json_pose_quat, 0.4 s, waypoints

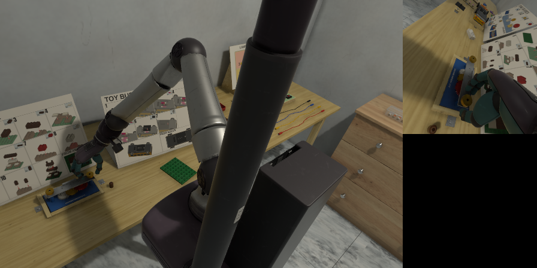R 533 139 834, 0 0 -100, 21 98 0, 38, tips 15 20 124, 24 73 125, 6 73 125, -10 41 66, -21 39 59. Base. Camera -192 380 1621, 53 -59 -61, -66 -74 14
{"arm": {"position": [0.533, 0.139, 0.834], "rotation": [0.001, -0.108, -0.994, -0.001], "gripper": 0.038, "thumb": [0.015, 0.020, 0.124], "index": [0.024, 0.073, 0.125], "middle": [0.006, 0.073, 0.125], "ring": [-0.010, 0.041, 0.066], "little": [-0.021, 0.039, 0.059]}, "base": [0.000, 0.000, 0.000]}

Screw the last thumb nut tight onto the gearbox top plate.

{"arm": {"position": [0.534, 0.139, 0.835], "rotation": [0.002, -0.109, -0.994, -0.002], "gripper": 0.025, "thumb": [0.015, 0.025, 0.123], "index": [0.024, 0.070, 0.124], "middle": [0.006, 0.069, 0.124], "ring": [-0.010, 0.041, 0.065]}}
